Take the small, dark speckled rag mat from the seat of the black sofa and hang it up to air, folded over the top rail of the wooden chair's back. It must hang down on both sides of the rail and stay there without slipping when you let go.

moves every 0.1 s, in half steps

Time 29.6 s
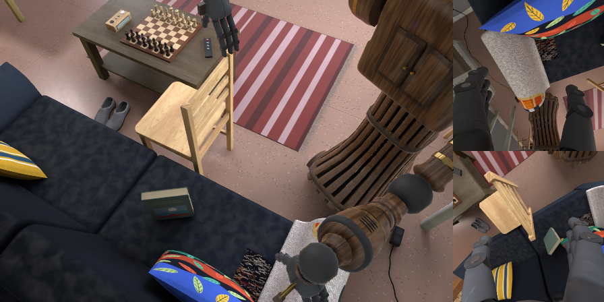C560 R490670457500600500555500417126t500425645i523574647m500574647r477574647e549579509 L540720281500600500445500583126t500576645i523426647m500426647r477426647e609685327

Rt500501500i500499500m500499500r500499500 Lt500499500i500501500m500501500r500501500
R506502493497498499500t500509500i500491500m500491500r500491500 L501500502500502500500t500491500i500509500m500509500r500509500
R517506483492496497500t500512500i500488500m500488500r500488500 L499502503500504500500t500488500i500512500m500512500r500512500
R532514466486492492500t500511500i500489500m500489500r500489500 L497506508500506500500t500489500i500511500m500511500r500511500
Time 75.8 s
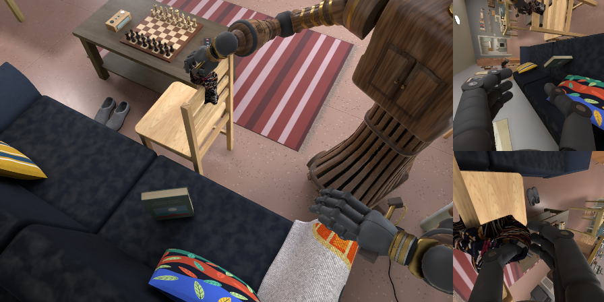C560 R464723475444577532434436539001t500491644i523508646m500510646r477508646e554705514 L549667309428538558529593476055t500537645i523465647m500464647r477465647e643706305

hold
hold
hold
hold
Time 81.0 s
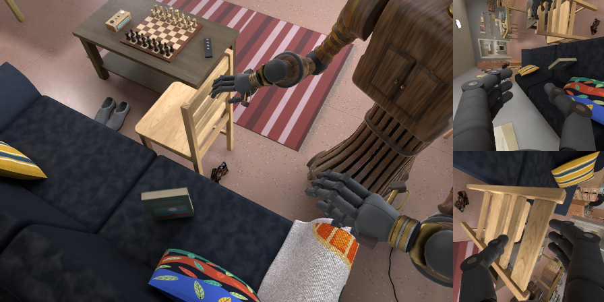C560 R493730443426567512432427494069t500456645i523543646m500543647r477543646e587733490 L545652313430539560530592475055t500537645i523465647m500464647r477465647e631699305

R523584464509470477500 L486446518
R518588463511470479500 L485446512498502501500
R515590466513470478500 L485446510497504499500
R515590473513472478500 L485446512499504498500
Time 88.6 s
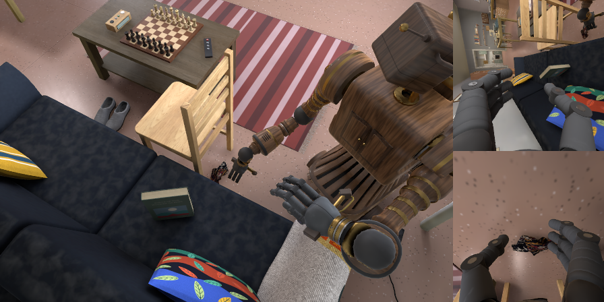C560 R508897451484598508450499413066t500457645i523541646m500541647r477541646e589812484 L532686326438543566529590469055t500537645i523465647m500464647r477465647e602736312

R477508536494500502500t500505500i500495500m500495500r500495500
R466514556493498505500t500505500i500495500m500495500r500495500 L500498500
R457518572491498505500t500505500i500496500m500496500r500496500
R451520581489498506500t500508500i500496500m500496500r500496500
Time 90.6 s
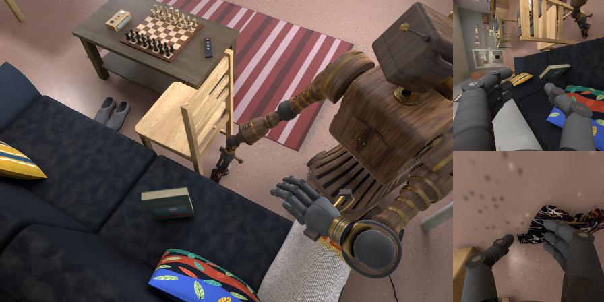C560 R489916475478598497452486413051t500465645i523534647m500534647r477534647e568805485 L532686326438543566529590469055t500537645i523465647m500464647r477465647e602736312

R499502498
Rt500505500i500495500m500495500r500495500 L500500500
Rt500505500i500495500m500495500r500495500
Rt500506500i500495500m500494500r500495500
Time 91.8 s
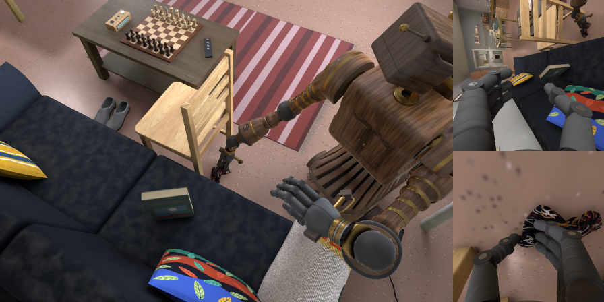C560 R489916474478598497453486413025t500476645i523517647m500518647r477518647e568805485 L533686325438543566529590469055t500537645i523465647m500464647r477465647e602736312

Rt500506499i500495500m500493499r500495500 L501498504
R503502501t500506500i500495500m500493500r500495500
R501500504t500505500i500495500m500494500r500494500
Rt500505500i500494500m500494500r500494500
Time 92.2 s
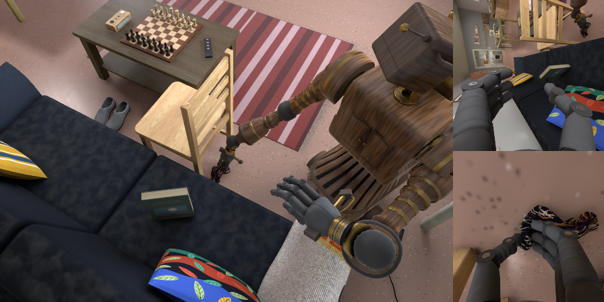C560 R489916474478597496452486413013t500482645i523513647m500513647r477513647e568805485 L533686326438543566529590469055t500537645i523465647m500464647r477465647e602736312

Rt500505500i500494500m500493499r500494500
Rt500505500i500494500m500493499r500494500
Rt500505500i500493499m500493499r500494499 L500500500
Rt500506500i500493499m500493499r500493499
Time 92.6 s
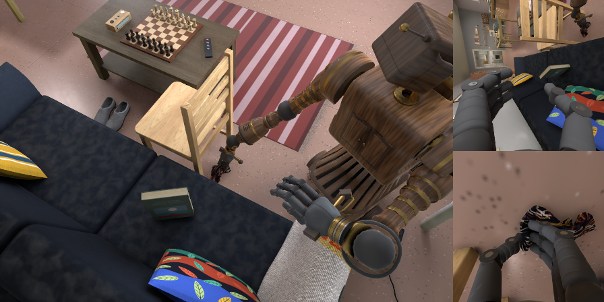C560 R489916474478597496452486413004t500486645i523508647m500508647r477507647e568805485 L532686326438543566529590469055t500537645i523465647m500464647r477465647e602736312

Ri500493499m500493499r500493499
R501502502t500506499i500494499m500493499
Rt500505498i500498499m500496498r500498499
Rt500516492i500492496m500490495r500492496
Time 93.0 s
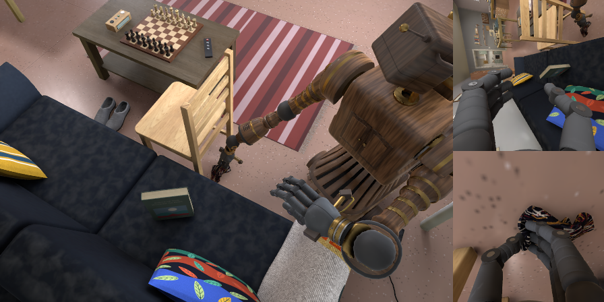C560 R489916474478597496452486413003t500486646i523504647m500507648r477504647e568805485 L532686325438543566529590469055t500537645i523465647m500464647r477465647e602736312

Rt500526486i500488494m500485492r500487493
R503502503t500530482i500485492m500481491r500484492
R502502499t500529483i500488494
R499502498i500492496
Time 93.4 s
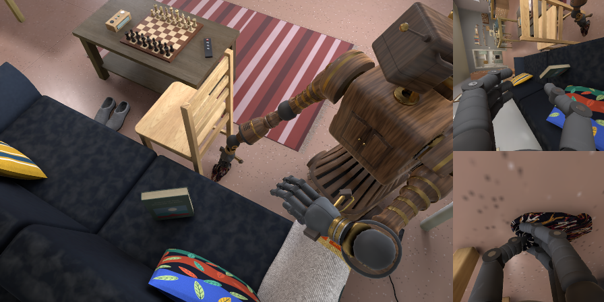C560 R489916475478597496452486413000t500491644i523494642m500509648r477499645e568805486 L532686326438543566529590469055t500537645i523465647m500464647r477465647e602736312

Rt500526484
Rt500525485r500491495
hold
R502496495
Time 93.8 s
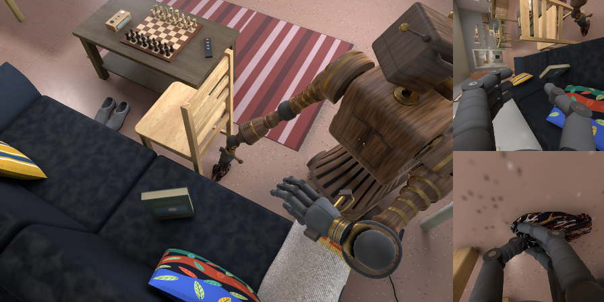C560 R489916475478597496453486413000t500492644i523492641m500510648r477497644e568805485 L532686325438543566529590469055t500537645i523465647m500464647r477465647e602736312

R505486492
R510476488i500498499
R517464483 L503498501
R522450479 L503496501
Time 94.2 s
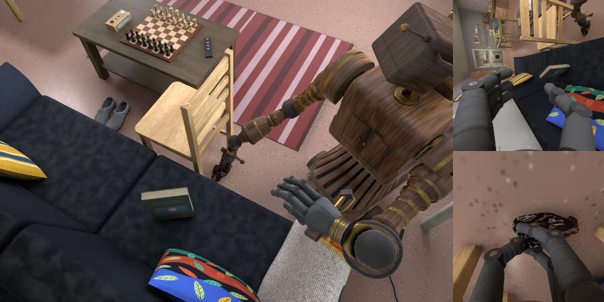C560 R492910471478597496453486413000t500494643i523490640m500511649r477495643e574806490 L533686325438543566529590469055t500537645i523465647m500464647r477465647e602736312

R522442474
R523432472496500501500
R527416468492500501500 L501500502
R528404468490498502500
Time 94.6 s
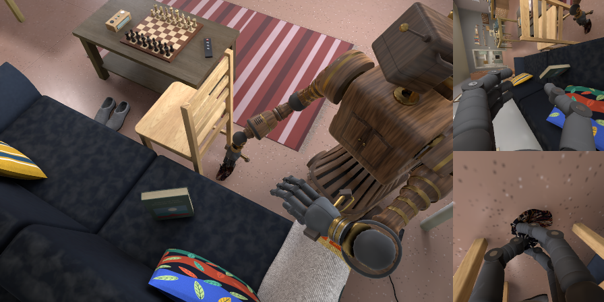C560 R498893464477597493453482414000t500494643i523490640m500511649r477495643e583806500 L532686326438543566529590469055t500537645i523465647m500464647r477465647e602736312

R528400466486498503500 L500500500
R527400468486498503500
R526398467486498503500
R525398465486498503500 L502498499
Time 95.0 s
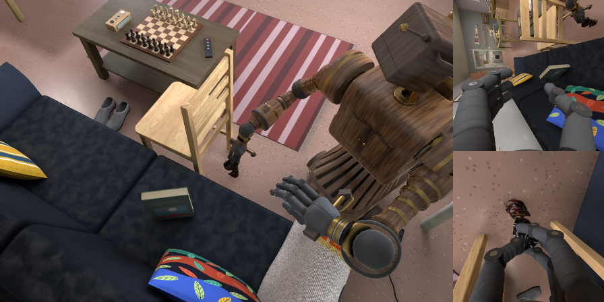C560 R504871457474595483455473415000t500495643i523490640m500511649r477495643e587800514 L532686326438543566529590469055t500537645i523465647m500464647r477465647e602736312

R526400467485498501500
R525406469487498501500
R522418473490498502500
R516436479490498502500
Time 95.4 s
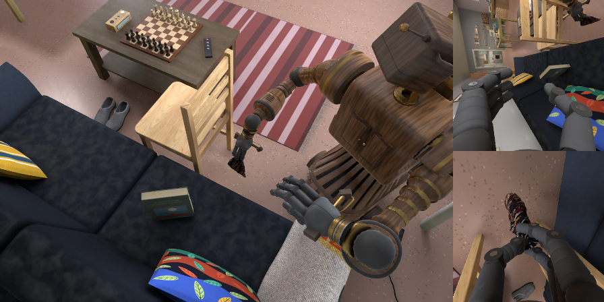C560 R509851450473593475456465417000t500495643i523490640m500511649r477495643e584790526 L532686326438543566529590469055t500537645i523465647m500464647r477465647e602736312

R510458488
R506476493496500501500m500476489
R504490499
R502496499 L503498501
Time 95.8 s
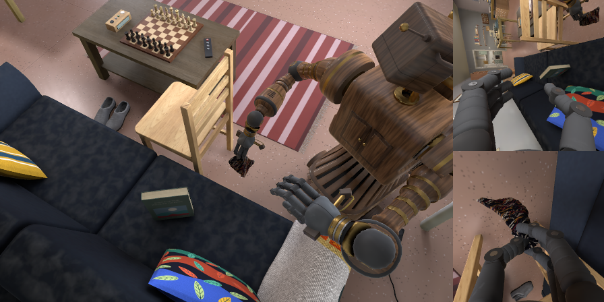C560 R511847449472592472457462418000t500495643i523490640m500511649r477495643e583785530 L533685326438543566529590469055t500537645i523465647m500464647r477465647e602736312

R499500498
R499500496
hold
hold
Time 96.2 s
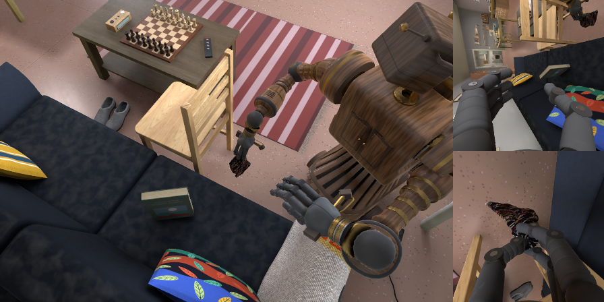C560 R511847448472592472457462418000t500495643i523490640m500511649r477495643e583786530 L532686326438543566529590469055t500537645i523465647m500464647r477465647e602736312

R500500500
hold
R498500501
hold
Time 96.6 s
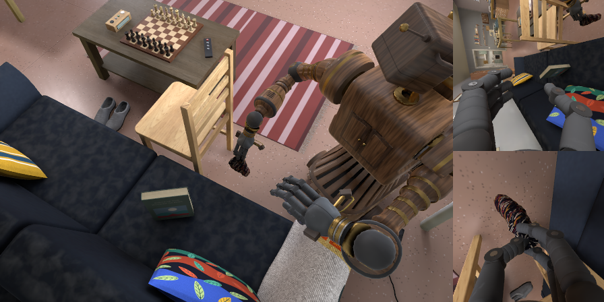C560 R510847448472592472457462418000t500495643i523490640m500511649r477495643e582786529 L532686326438543566529590469055t500537645i523465647m500464647r477465647e602736312

hold
hold
hold
hold
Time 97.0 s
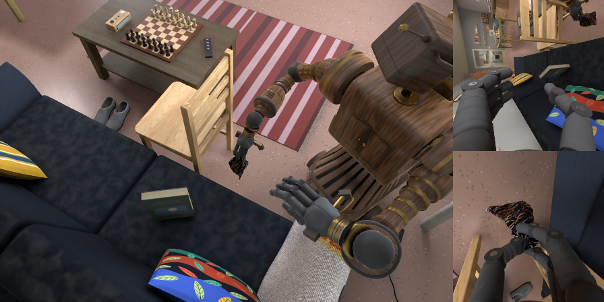C560 R510847448472592472457462418000t500495643i523490640m500511649r477495643e582786529 L532686325438543566529590469055t500537645i523465647m500464647r477465647e602736312

L503498501
R500498500
R500500500
R501500502
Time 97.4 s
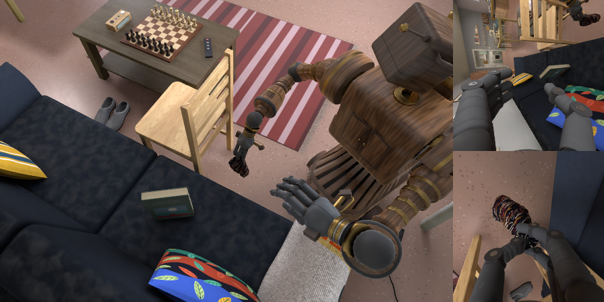C560 R510847448472592472457462418000t500495643i523490640m500511649r477495643e582786529 L532686326438543566529590469055t500537645i523465647m500464647r477465647e602736312

hold
hold
hold
hold
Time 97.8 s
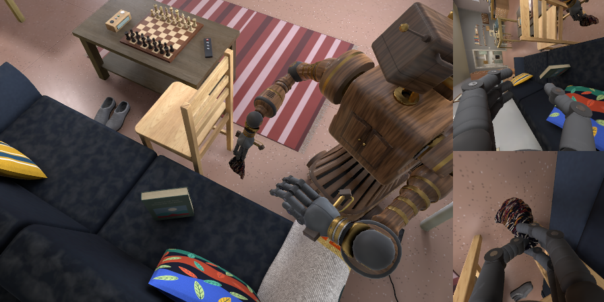C560 R510847448472592472457462418000t500495643i523490640m500511649r477495643e582785530 L532686326438543566529590469055t500537645i523465647m500464647r477465647e602736312

hold
R499498498
hold
hold
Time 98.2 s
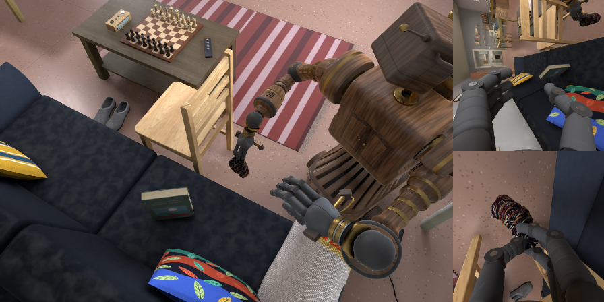C560 R510847448472592472457462418000t500495643i523490640m500511649r477495643e582786529 L532686325438543566529590469055t500537645i523465647m500464647r477465647e602736312

hold
hold
hold
R499500498
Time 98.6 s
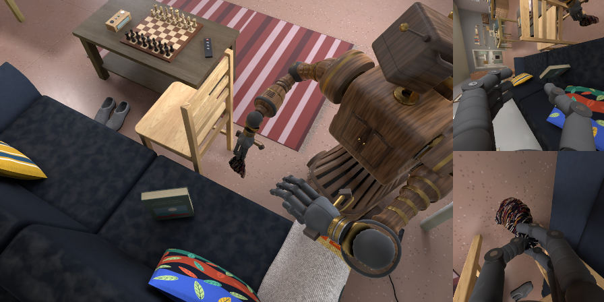C560 R510847449472592472457462418000t500495643i523490640m500511649r477495643e583786530 L532686326438543566529590469055t500537645i523465647m500464647r477465647e602736312

hold
hold
hold
R500500500
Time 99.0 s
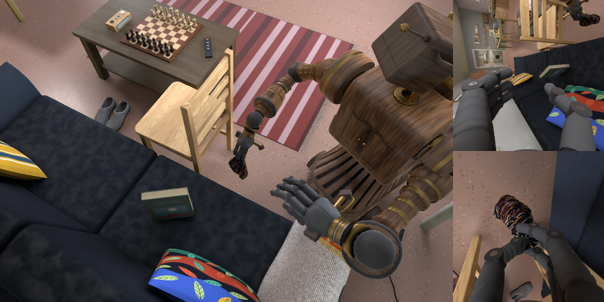C560 R510847448472592472457462418000t500495643i523490640m500511649r477495643e582786529 L532686325438543566529590469055t500537645i523465647m500464647r477465647e602736312

hold
hold
R501498502
R503498501
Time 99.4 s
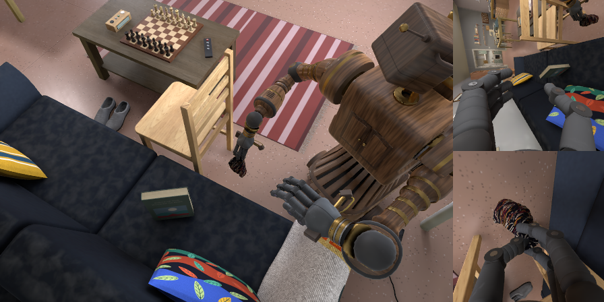C560 R510847448472592472457462418000t500495643i523490640m500511649r477495643e582786529 L533686325438543566529590469055t500537645i523465647m500464647r477465647e602736312

L501498502
R500500500
R499500503
L501498502
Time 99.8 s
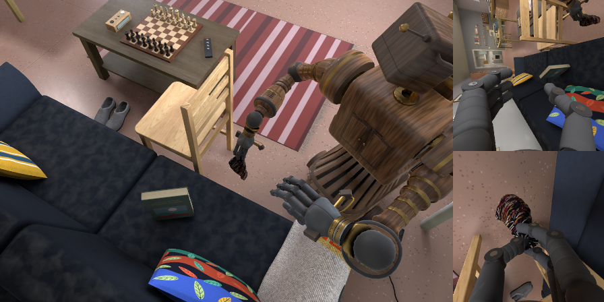C560 R510847448472592472457462418000t500495643i523490640m500511649r477495643e582786529 L532686325438543566529590469055t500537645i523465647m500464647r477465647e602736312

hold
hold
R502498499 L500498500
R502494499 L500494500
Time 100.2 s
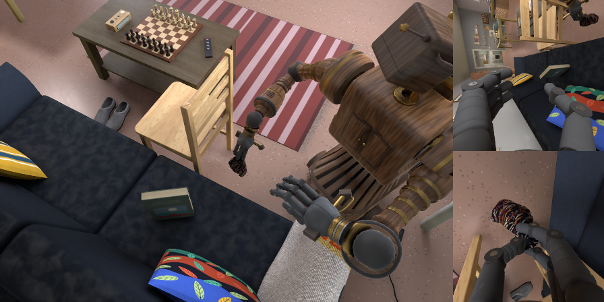C560 R510847448472592472457462418000t500495643i523490640m500511649r477495643e582786530 L532686326438543566529590469055t500537645i523465647m500464647r477465647e602736312

R499488498e497492499 L502488499e502492499
R499482498e500484496 L502482499e502484499
R500476500e501476497 L502476499e502478499
R500470500e499470498 L502470499e502472499
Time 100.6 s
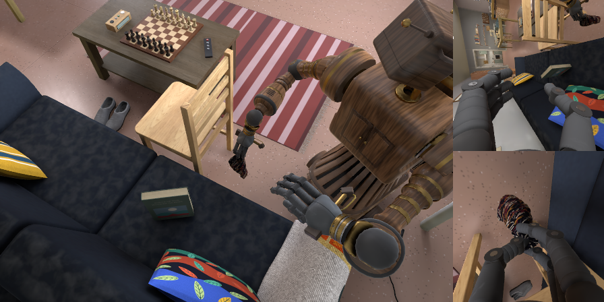C560 R510843448472592472457462418000t500495643i523490640m500511649r477495643e582782529 L532681325438543566529590469055t500537645i523465647m500464647r477465647e602732312

R503464501e499462503 L503464503e500468500
R500456500e496458501 L501458502e500460500
R499454498e496456500 L499454498e500454500
R499450498e494456500 L501450497e501452497
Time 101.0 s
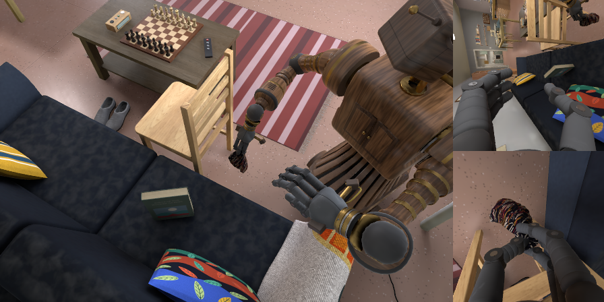C560 R510833448472592472457462418000t500495643i523490640m500511649r477495643e582773530 L532671326438543566529590469055t500537645i523465647m500464647r477465647e602723312

R499456498e497460499 L502456499e501458497
R500460500e497462499 L500460500e500462500
R500464500e500462500 L500464500e500466500
R501462502e500462500 L500462500e500464500
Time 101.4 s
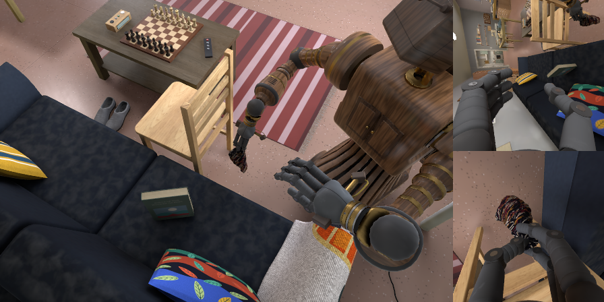C560 R510824448472592472457462418000t500495643i523490640m500511649r477495643e581764530 L532663326438543566529590469055t500537645i523465647m500464647r477465647e602714312

R501462502e500460500 L500462500e500464500
R501462502e500460500 L501462502e500464500
R501460502e498458501 L501460502e500462500
R501460502e500460500 L501460502e500462500
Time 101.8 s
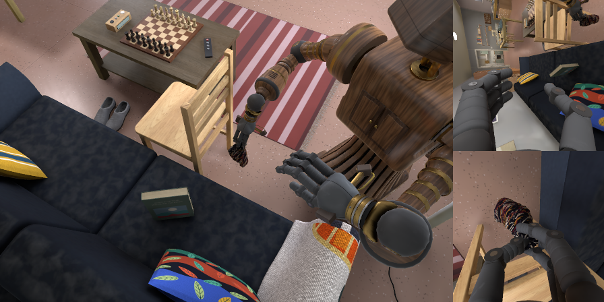C560 R510815448472592472457462418000t500495643i523490640m500511649r477495643e581755530 L532654325438543566529590469055t500537645i523465647m500464647r477465647e602705312

R500458500e500460500 L503458501e500460500
R500460500e499462498 L500460500e500462500
R501462502e500460500 L498462501e500462500
R501458502e499456503 L499458503e498460501
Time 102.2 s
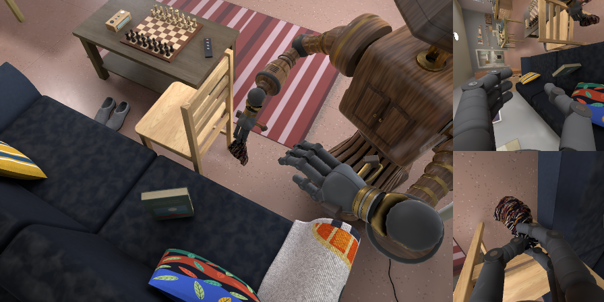C560 R510807448472592472457462418000t500495643i523490640m500511649r477495643e581746530 L532645326438543566529590469055t500537645i523465647m500464647r477465647e602697312

R501458502e498458501 L501458502e500460500
R500460500e500460500 L500460500e500462500
R500462500e499462498 L499462498e502462499
R500460500e499462498 L502460499e502462499
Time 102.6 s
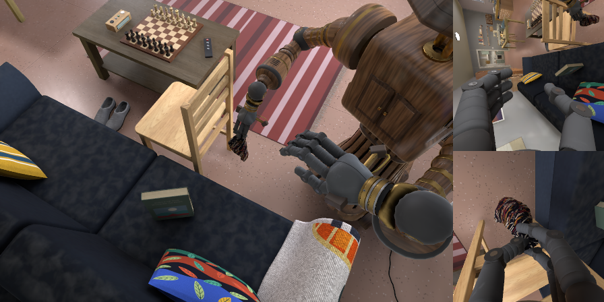C560 R510798448472592472457462418000t500495643i523490640m500511649r477495643e581737531 L532636326438543566529590469055t500537645i523465647m500464647r477465647e602688312

R502460499e501462497 L503460501e502462499
R501458497e499460498 L502456499e502460499
R499462498e499464498 L502460499e502462499
R500462500e499464498 L502462499e502464499
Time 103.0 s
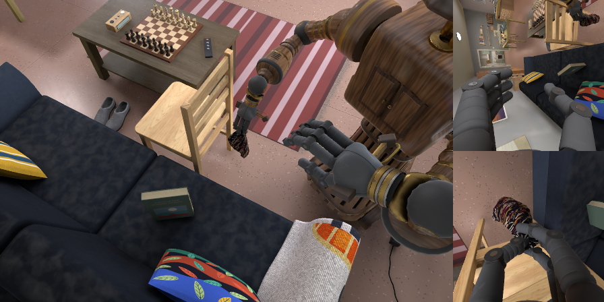C560 R510789448472592472457462418000t500495643i523490640m500511649r477495643e581729530 L532628325438543566529590469055t500537645i523465647m500464647r477465647e602679312

R500462500e500462500 L500464500e500464500
R503460503e499458503 L503460503e500464500
R501462502e500462500 L503462501e500464500
R499464496e502468495 L499464498e502464499
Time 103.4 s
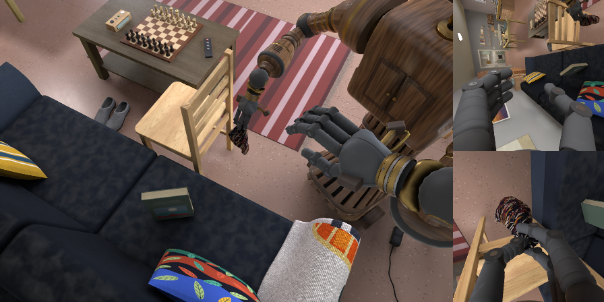C560 R510781449472592472457462418000t500495643i523490640m500511649r477495643e581720531 L532619326438543566529590469055t500537645i523465647m500464647r477465647e602671312

R499460496e500466496 L499460496e502462499
R499460498e499462498 L501460497e502462499
R500460500e498460501 L503460501e500462500
R501462502e500462500 L501462502e500464500
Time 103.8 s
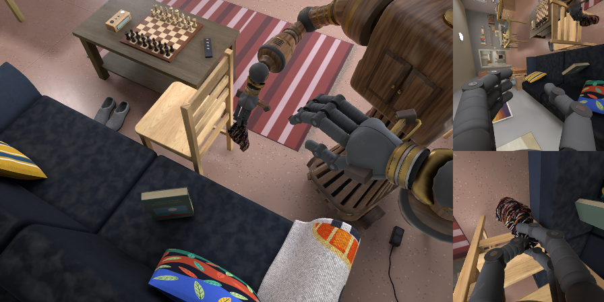C560 R510772448472592472457462418000t500495643i523490640m500511649r477495643e581713530 L532611325438543566529590469055t500537645i523465647m500464647r477465647e602662312

R501462502e500460500 L501462502e500464500
R501462502e500462500 L501462502e500464500
R500460500e498460501 L501460502e500462500
R503460501e498460501 L501460502e500462500
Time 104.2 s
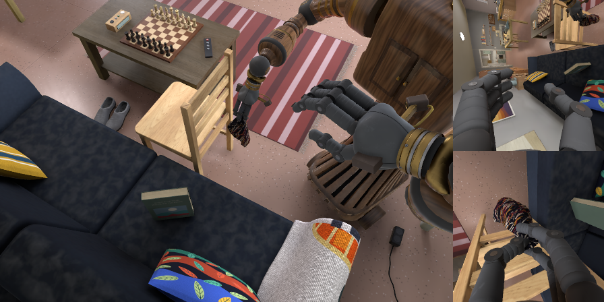C560 R510764448472592472457462418000t500495643i523490640m500511649r477495643e581704530 L533602325438543566529590469055t500537645i523465647m500464647r477465647e602654312

R503462501e500460500 L501460502e500464500
R501462502e499458503 L498462501e500462500
R499462503e498458501 L498462501e500462500
R500460500e500460500 L501460502e500462500
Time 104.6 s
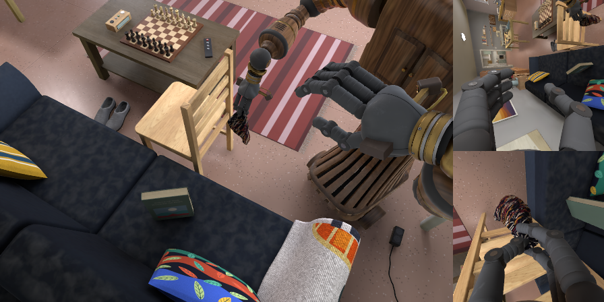C560 R510755448472592472457462418000t500495643i523490640m500511649r477495643e581695531 L532594326438543566529590469055t500537645i523465647m500464647r477465647e602645312

R500462500e501462497 L503460501e500464500
R500466500e503466497 L502466499e502468499
R500472500e506472493 L500474500e502474499
R502480499e506478493 L500480500e502480499
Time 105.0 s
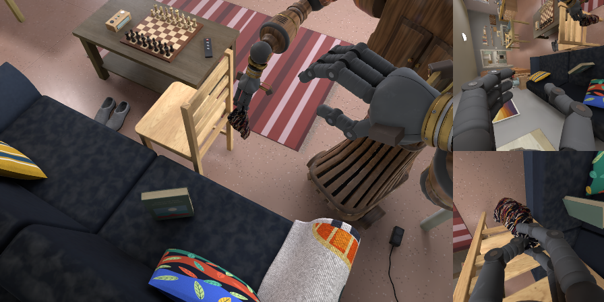C560 R510748448472592472457462418000t500495643i523490640m500511649r477495643e582687530 L532587326438543566529590469055t500537645i523465647m500464647r477465647e602638312

R501486497e503488497 L502484499
R501492497e499494498
R500494500
hold
